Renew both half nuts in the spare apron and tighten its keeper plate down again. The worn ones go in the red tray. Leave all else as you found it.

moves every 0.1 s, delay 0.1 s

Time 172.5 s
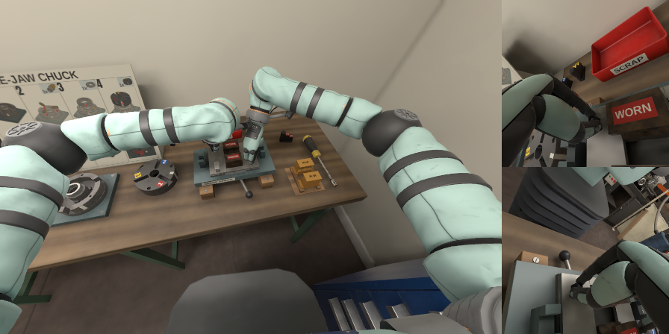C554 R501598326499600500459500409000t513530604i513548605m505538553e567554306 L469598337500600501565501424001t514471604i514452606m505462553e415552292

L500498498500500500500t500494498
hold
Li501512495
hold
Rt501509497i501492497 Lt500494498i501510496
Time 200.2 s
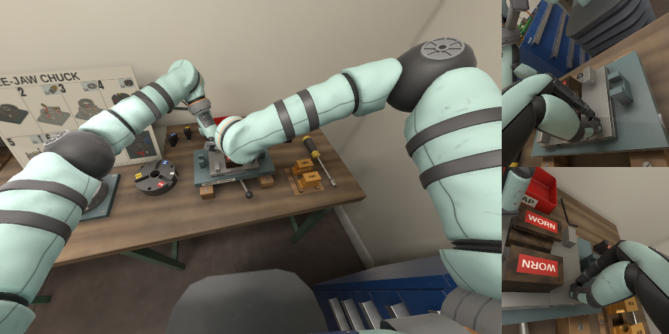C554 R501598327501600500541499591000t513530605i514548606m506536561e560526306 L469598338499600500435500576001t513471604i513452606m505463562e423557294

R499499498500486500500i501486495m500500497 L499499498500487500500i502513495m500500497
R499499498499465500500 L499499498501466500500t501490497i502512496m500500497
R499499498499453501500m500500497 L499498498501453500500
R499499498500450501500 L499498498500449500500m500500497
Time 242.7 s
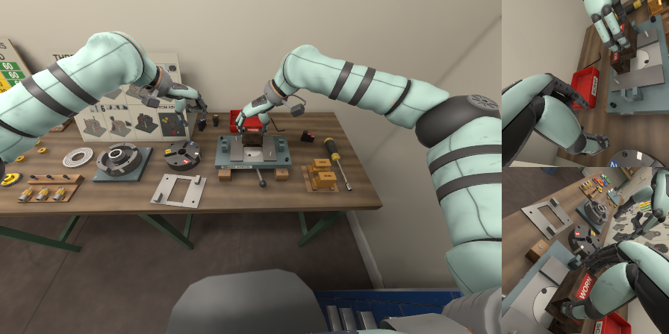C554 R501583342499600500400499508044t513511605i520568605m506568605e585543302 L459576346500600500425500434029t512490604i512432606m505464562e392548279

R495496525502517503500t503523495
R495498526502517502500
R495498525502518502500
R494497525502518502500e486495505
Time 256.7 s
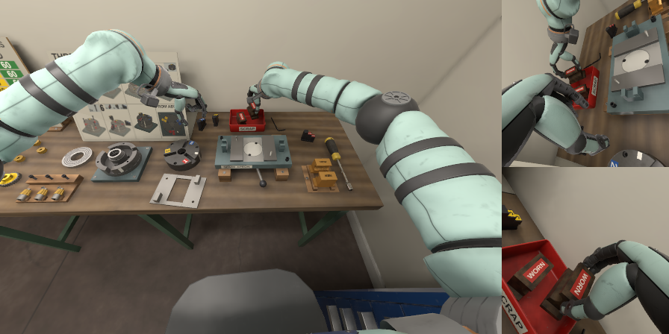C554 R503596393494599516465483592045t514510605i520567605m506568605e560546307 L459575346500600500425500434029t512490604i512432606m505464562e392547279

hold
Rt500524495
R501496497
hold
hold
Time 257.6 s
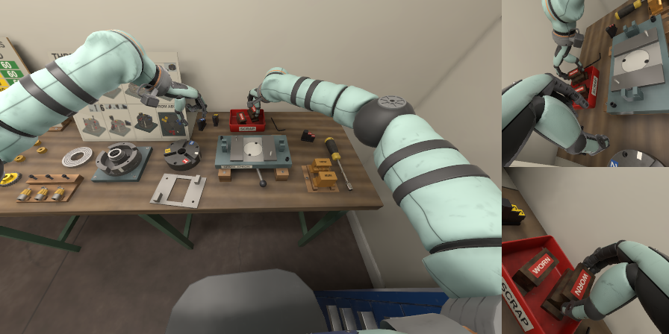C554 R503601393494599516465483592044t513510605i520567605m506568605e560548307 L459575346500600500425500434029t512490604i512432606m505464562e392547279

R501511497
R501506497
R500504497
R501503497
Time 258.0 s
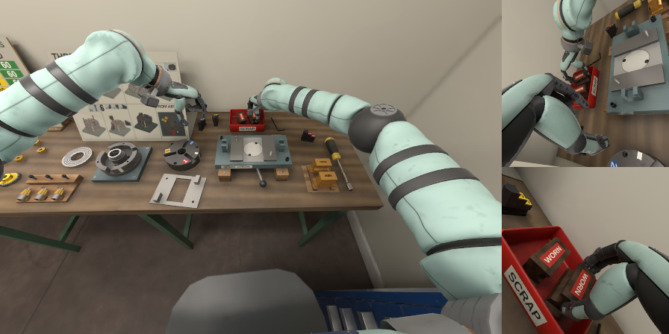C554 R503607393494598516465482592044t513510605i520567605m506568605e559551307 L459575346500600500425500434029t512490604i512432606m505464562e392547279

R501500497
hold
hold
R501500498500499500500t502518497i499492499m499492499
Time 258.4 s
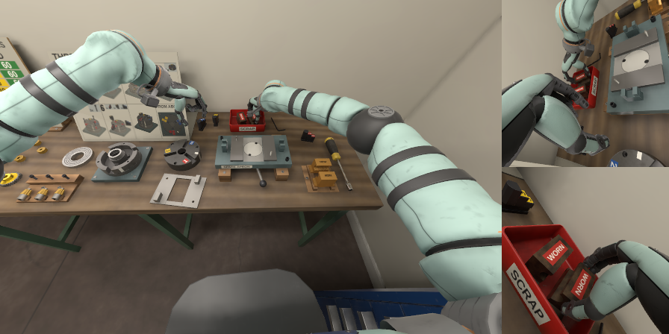C554 R503608393494598516465482592044t513511605i520568605m506568605e559552307 L459575346500600500425500434029t512490604i512432606m505464562e392548279

R501499498500498500500t501506500i500497500m500497500
R501499497500500500500t500499500i500501500m500501500e496499501
R500497498t500498500i500501500
R500490498500501500500t500498500i500501500m500501500
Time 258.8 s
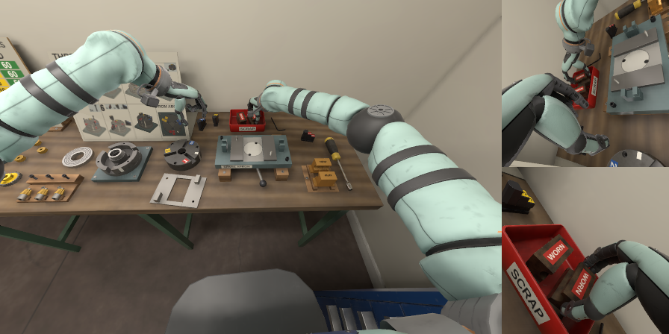C554 R503608393494598516464482592047t513509605i520569605m505570605e559552307 L459575346500600500425500434029t512490604i512432606m505464562e392548279

R501482497t500498500i500502500m500502500
R501476497t500494500i500505500m500505500
R502472496t500491500i500510500m500510500
R506469491500497499500i500507500m500507500
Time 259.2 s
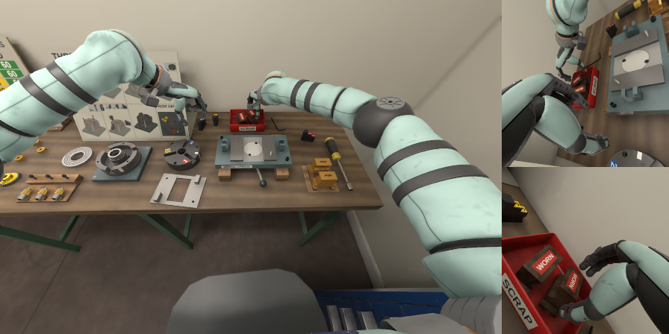C554 R503600393494598516465482592055t513506605i520573605m505573605e560548308 L459575346500600500425500434029t512490604i512432606m505464562e392547279

R511469485499494499500t500496500
R519479474499489499500
R527491464499484498500e548490489
R530497460498482498500e547493486
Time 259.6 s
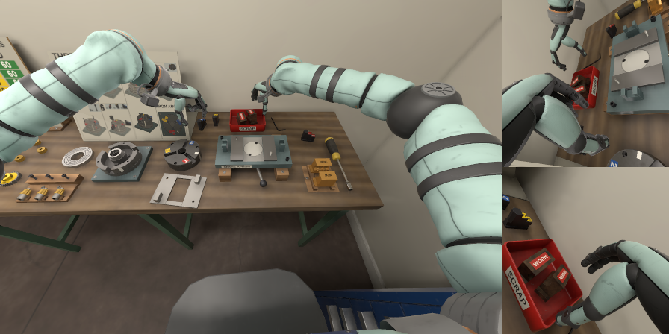C554 R509590385494599515453484587066t513500605i520578605m505578605e572541306 L459575346500600500425500434029t512490604i512432606m505464562e392547279

R530498460497482498500
R529498460497481498500
R529498460498481498500
R529498460498482498500
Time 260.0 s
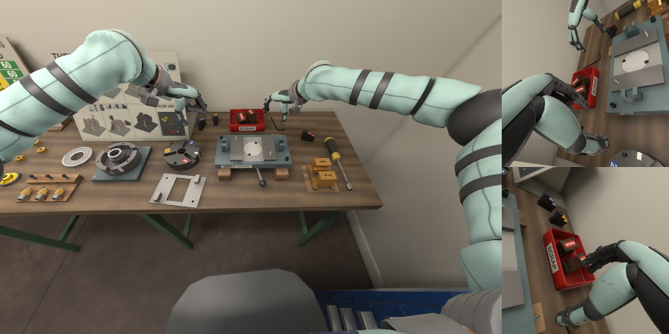C554 R522590368493599511431487571066t513500605i520578605m505579605e593538298 L459575346500600500425500434029t512490604i512432606m505464562e392547279

R529498460497482497500
R529498460497481497500
R529499460497481498500
R529499460497482498500
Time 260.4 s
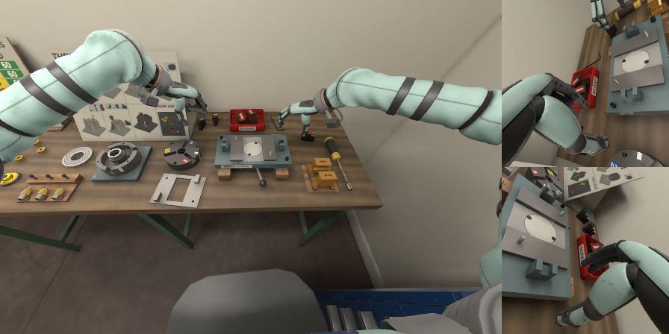C554 R535589350495600507413492549066t513500605i520578605m505579605e608538287 L459575346500600500425500434029t512490604i512432606m505464562e392548279

R528498460498482498500
R528498460498481498500
R529498460497481497500
R529498460497482497500e514490475 Le502501502
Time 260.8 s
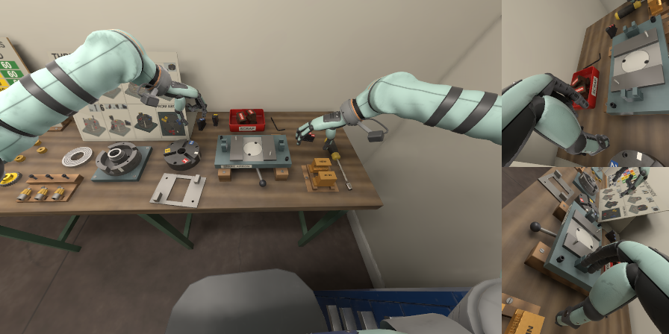C554 R548589333497600504403496524066t513500605i520578605m505579605e618537275 L459575346500600500425500434029t512490604i512432606m505464562e392548280

R527500462497483498500
R522508469498486498500
R516517478498490499500
R508520488499494499500
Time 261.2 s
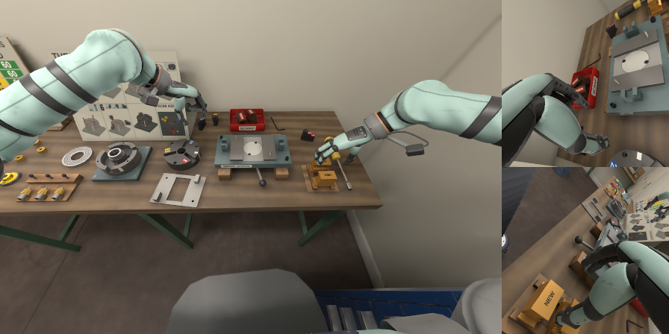C554 R559592318499600501400499501066t513500605i520578605m505579605e624533264 L459575346500600500425500434029t512490604i512432606m505464562e392547280

R502517496
R499509499
hold
hold
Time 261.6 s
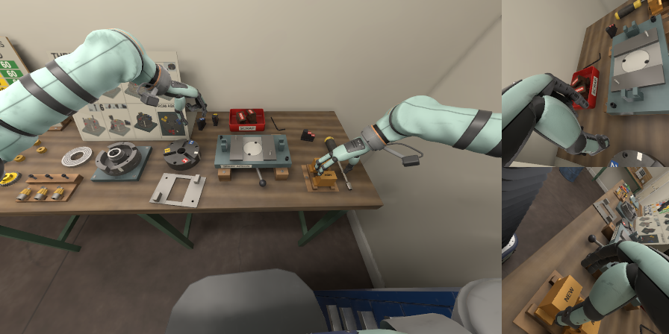C554 R560598317500600501400500497066t513500605i520578605m505579605e625535263 L459575346500600500425500434029t512490604i512432606m505464562e392547279

R500498499
R500499499t500502500i500498500m500498500
R500506500t500503500
R499513500499500500500t500510501i500495501m500495500
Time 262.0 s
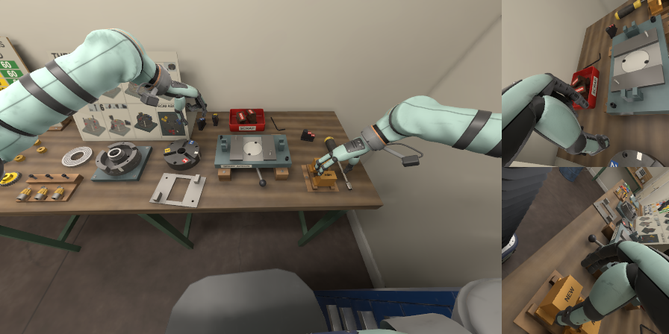C554 R560598317500600501400500497065t513501605i520578605m505578605e625535263 L459575346500600500425500434029t512490604i512432606m505464562e392547280

R499515500t500501500i500499500m500499500
R499515500
R500512500
R500508499i500501500m500501500
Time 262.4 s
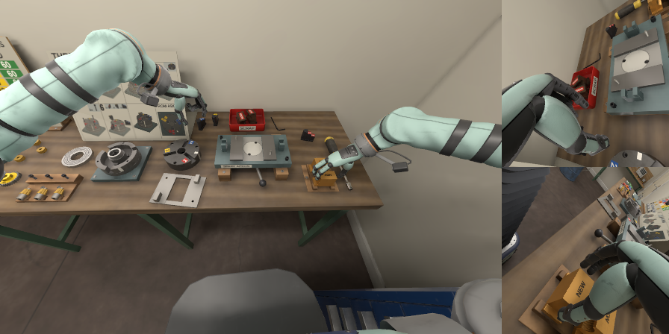C554 R560606317500600499400500497060t513504605i520576606m505576605e624539265 L459575346500600500425500434029t512490604i512432606m505464562e392547280

hold
R499499499
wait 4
R499498500
R498499500
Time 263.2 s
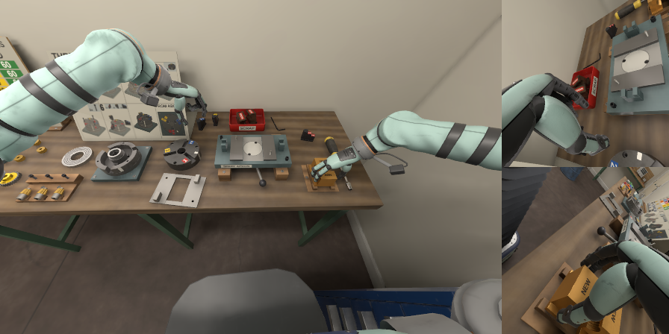C554 R560607317500600500400500497062t513502605i520576606m505576605e624540266 L459575346500600500425500434029t512490604i512432606m505464562e392547280

hold
hold
hold
R500498499t500503500i500496500m500495500
hold
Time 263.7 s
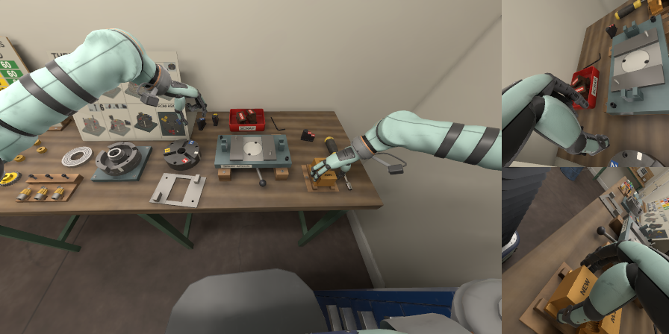C554 R559608318500600500400500497061t513502605i520576606m505576605e624540266 L459575346500600500425500434029t512490604i512432606m505464562e392547280

Rt500504500m500495500
Rt500503500i500496500m500495500
Rt500503500i500496500m500495500
Rt500503500i500496500m500495500
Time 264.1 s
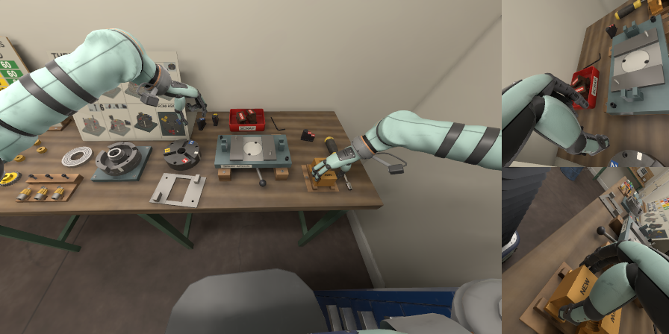C554 R560608318500600500400500497052t513506605i520571606m505570605e624540266 L459575346500600500425500434029t512490604i512432606m505464562e392547280

Rt500503500i500496500m500499500
Rt500504500i500496500m500501500
Rt500499500i500498500
Rt500507499i500497499m500495499
Rt501515498i499492499m500491498
Rt501522496i499489498m500488497
R500496499t501521497
R499492499t501522496i499487498m499487497
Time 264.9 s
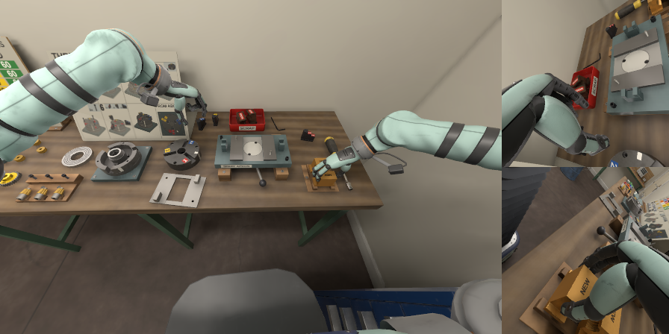C554 R560608318500600499400500497045t513510604i520568605m506568605e624540266 L459575346500600500425500434029t512490604i512432606m505464562e392547280

R499487499
R499484498
R499478498t501523496
R499467499
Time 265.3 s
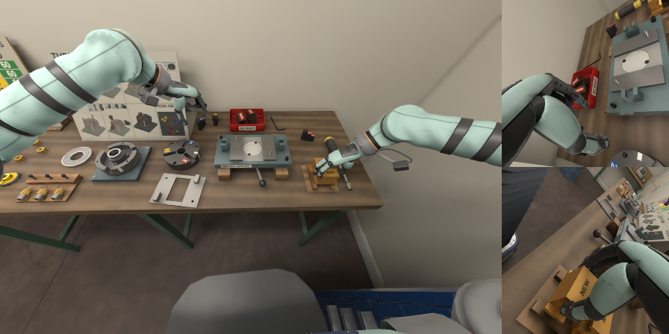C554 R559603317500600499400500497045t513510605i520567605m505567605e624538265 L459575346500600500425500434029t512490604i512432606m505464562e391547279

R496458500
R490454502e496486503
R478460506e491492515
R464475512e484502530
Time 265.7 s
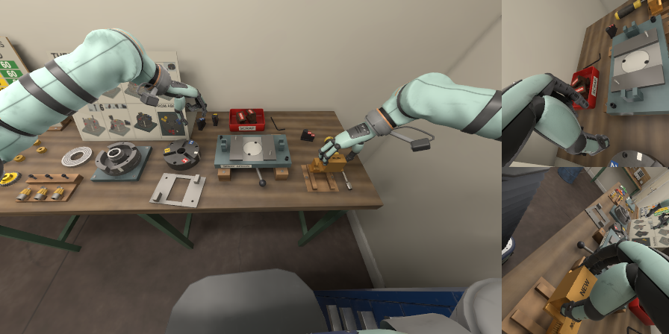C554 R556586319500600500400500498044t513509605i520567605m505567605e624533264 L459575346500600500425500434029t512490604i512432606m505464562e391547280

R454488515e479507537
R451495516e475510539
R450498515e471508538
R450498515e468506536
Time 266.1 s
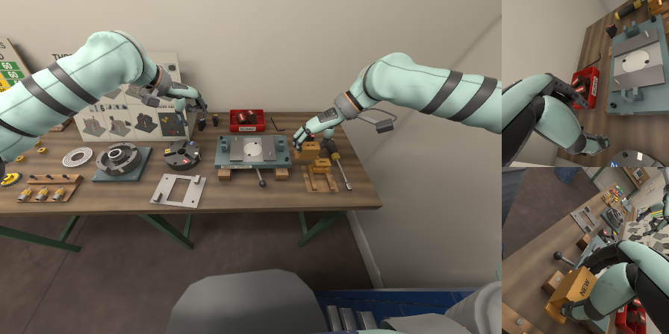C554 R537582326501600499400501497044t513510605i520567605m505567605e615535278 L459576346500600500425500434029t512490604i512432606m505464562e392547279

R451496515
R451498514
R451498515
R453498515
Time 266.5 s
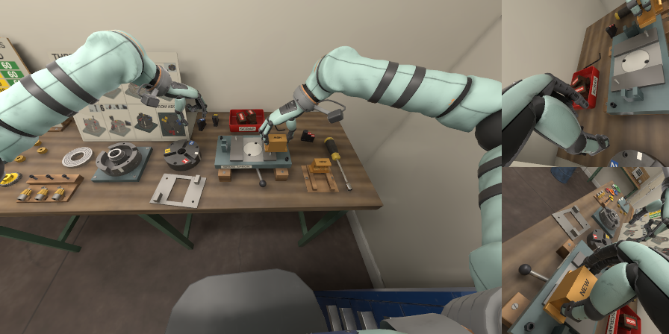C554 R515582333501600499400501497044t513510605i520567605m505567605e600537293 L459575346500600500425500434029t512490604i512432606m505464562e392548279

R463502511501500503500
R480508506501501506500
R494512502501501508500
R501511500501500507500
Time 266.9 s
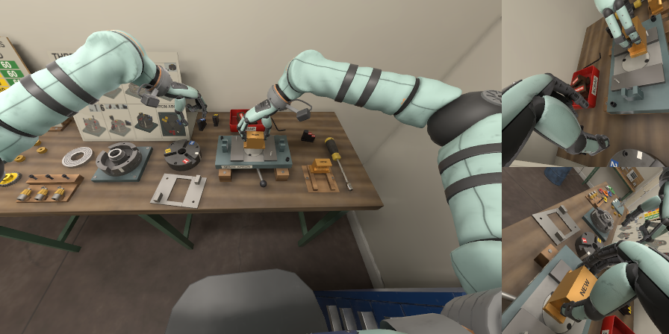C554 R502585337495600499400495498044t513510605i520567605m505567605e589541301 L459575346500600500425500434029t512490604i512432606m505464562e392548279

R503508499501500505500
hold
hold
hold
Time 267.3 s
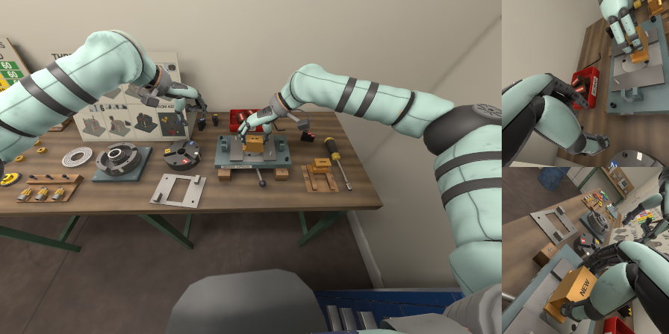C554 R502589338489599500401489498044t513510605i520567605m505567605e590546300 L459575346500600500425500434029t512490604i512432606m505464562e392548279

hold
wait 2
R501497498
hold
hold
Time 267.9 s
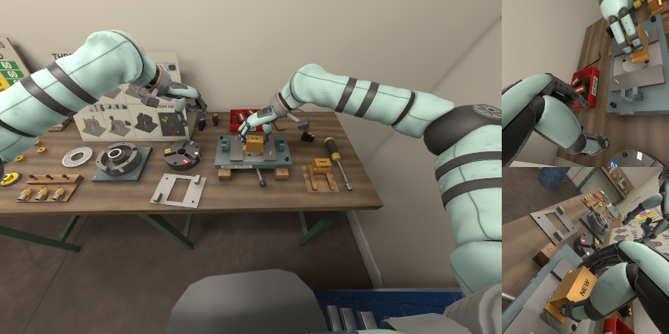C554 R502589338489599500401489498044t513510605i520567605m505567605e590546300 L459575346500600500425500434029t512490604i512432606m505464562e392548279

R500502498e498500501
R500507497501500499500
R500505497
R500503498
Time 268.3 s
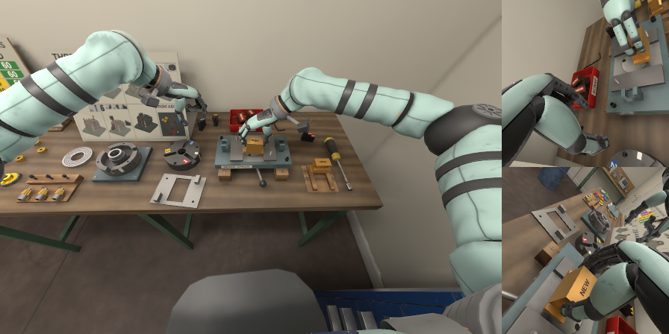C554 R502591337490599500401490498044t513510605i520567605m505567605e590546300 L459575346500600500425500434029t512490604i512432606m505464562e392548279

R500501498
R500500498
R500500499
hold
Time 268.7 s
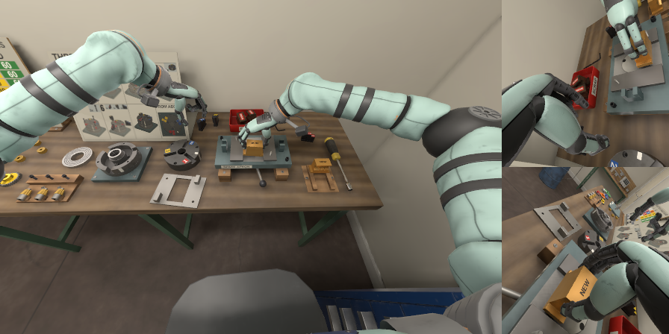C554 R502594337490600500401490498044t513510605i520567605m505567605e590547300 L459575346500600500425500434029t512490604i512432606m505464562e392548279

R501497498
R502497498501500500500
R502497499501500499500
hold
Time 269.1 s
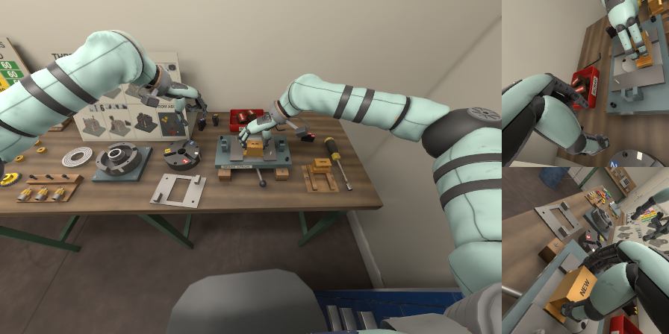C554 R503594337490600501401490498044t513510605i520567605m505567605e591548300 L459575346500600500425500434029t512490604i512432606m505464562e392548279

R500498499500500497500
R499499499500500495500
R499499499500500495500
R499499498501500495500
